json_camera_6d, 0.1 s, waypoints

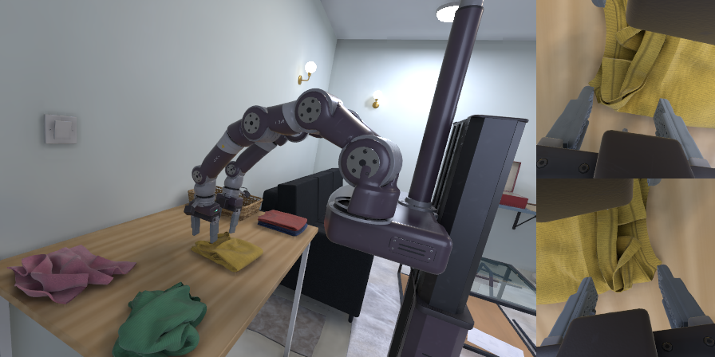R -171 185 992, -21 97 7, -87 -22 45, 70. L -221 196 901, -8 95 32, 87 22 -44, 70. Base. Camera 463, 14 -97 -19
{"right": {"position": [-0.171, 0.185, 0.992], "rotation": [-0.452, -0.034, -0.892, -0.866, -0.222, 0.447], "gripper": 0.070}, "left": {"position": [-0.221, 0.196, 0.901], "rotation": [0.487, -0.239, 0.840, 0.870, 0.220, -0.442], "gripper": 0.070}, "base": [0.000, 0.000, 0.000]}

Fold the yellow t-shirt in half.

{"right": {"position": [-0.168, 0.177, 0.990], "rotation": [-0.450, -0.034, -0.892, -0.866, -0.224, 0.446], "gripper": 0.070}, "left": {"position": [-0.219, 0.188, 0.899], "rotation": [0.489, -0.238, 0.839, 0.868, 0.223, -0.443], "gripper": 0.070}, "base": [0.000, 0.000, 0.000]}
